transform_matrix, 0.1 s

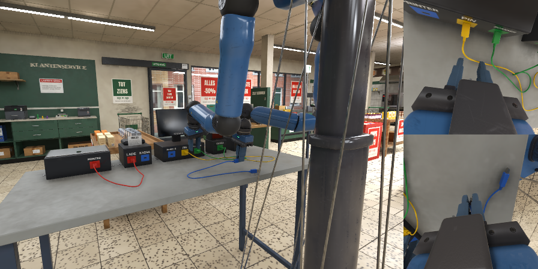R 316 11 56, 15 0 -99, -99 -1 -15, 9. L 542 138 84, 34 -15 -93, 0 -99 16, 32. Base. Camera -466 649 320, 87 -48 -15, -49 -87 -1
right matrix: 0.013 -0.988 0.151 0.316 -1.000 -0.013 -0.001 0.011 0.003 -0.151 -0.989 0.056; gripper: 0.009
left matrix: 0.939 0.000 0.343 0.542 0.055 -0.987 -0.149 0.138 0.339 0.159 -0.927 0.084; gripper: 0.032
base: 0.000 0.000 0.000

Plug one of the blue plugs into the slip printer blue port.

right matrix: 0.144 -0.966 0.215 0.331 -0.990 -0.140 0.033 0.034 -0.002 -0.218 -0.976 0.058; gripper: 0.000
left matrix: 0.939 0.001 0.344 0.519 0.089 -0.966 -0.242 0.178 0.332 0.258 -0.907 0.088
